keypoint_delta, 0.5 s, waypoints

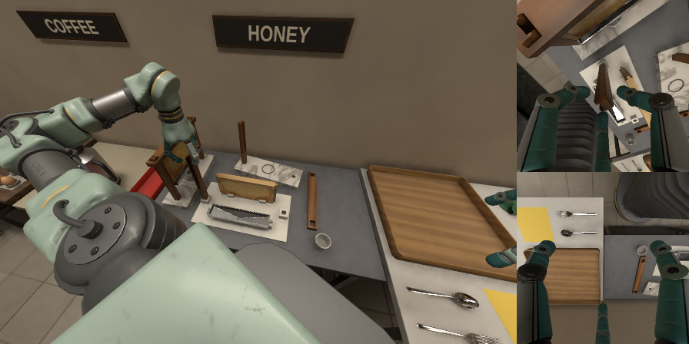R 436 278 104, 0 100 0, -75 0 66, 142, tips 0 -82 147, 71 41 147, -71 41 147. L -238 400 438, 0 100 0, 22 0 98, 45, tips 0 32 146, 26 -15 146, -27 -15 146. Base. Head 41 47. Camera 676, 0 73 68, 100 0 0

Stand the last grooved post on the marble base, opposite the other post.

R500500500500500499500500499 L500585500498500495501500504t500497501i499501501m501501501 B500500500
